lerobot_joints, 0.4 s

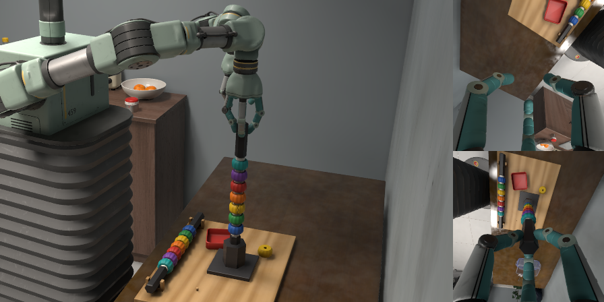R joints 116 -4 -108 58 -92 106 -144, 551 60 420, 0 0 -100, 98 -21 0, 20, tips 0 -18 146, 17 9 146, -15 9 146. L joints 106 58 -84 114 -136 141 -112, 433 335 407, 6 14 -99, -40 -90 -15, 57, tips 0 37 147, 32 -18 147, -32 -18 147. Torso joints 430. Base. Camera 1036 -1240 925, -35 86 -38, 92 39 5
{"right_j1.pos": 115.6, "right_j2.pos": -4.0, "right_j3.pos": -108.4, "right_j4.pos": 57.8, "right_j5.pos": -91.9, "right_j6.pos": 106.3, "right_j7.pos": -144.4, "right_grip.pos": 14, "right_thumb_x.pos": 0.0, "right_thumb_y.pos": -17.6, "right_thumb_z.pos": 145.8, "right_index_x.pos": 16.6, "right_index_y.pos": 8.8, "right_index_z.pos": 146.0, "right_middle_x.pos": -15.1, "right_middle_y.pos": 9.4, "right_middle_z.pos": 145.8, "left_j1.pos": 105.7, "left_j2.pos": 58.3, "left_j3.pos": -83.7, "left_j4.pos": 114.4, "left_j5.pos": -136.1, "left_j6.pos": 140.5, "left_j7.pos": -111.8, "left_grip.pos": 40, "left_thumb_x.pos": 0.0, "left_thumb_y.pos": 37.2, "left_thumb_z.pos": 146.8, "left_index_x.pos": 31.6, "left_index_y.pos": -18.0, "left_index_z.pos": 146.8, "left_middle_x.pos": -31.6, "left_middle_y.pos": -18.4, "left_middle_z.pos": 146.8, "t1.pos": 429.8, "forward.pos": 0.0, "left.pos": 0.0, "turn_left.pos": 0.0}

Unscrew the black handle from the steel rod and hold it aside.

{"right_j1.pos": 115.8, "right_j2.pos": -4.0, "right_j3.pos": -108.5, "right_j4.pos": 57.8, "right_j5.pos": -91.5, "right_j6.pos": 106.3, "right_j7.pos": -163.9, "right_grip.pos": 18, "right_thumb_x.pos": 0.0, "right_thumb_y.pos": -21.0, "right_thumb_z.pos": 145.9, "right_index_x.pos": 19.5, "right_index_y.pos": 10.3, "right_index_z.pos": 146.0, "right_middle_x.pos": -18.0, "right_middle_y.pos": 11.0, "right_middle_z.pos": 145.8, "left_j1.pos": 105.7, "left_j2.pos": 58.3, "left_j3.pos": -83.7, "left_j4.pos": 114.4, "left_j5.pos": -136.1, "left_j6.pos": 140.5, "left_j7.pos": -111.8, "left_grip.pos": 41, "left_thumb_x.pos": 0.0, "left_thumb_y.pos": 37.2, "left_thumb_z.pos": 146.9, "left_index_x.pos": 31.9, "left_index_y.pos": -18.1, "left_index_z.pos": 146.9, "left_middle_x.pos": -31.8, "left_middle_y.pos": -18.7, "left_middle_z.pos": 146.9, "t1.pos": 429.9, "forward.pos": 0.0, "left.pos": 0.1, "turn_left.pos": 0.0}
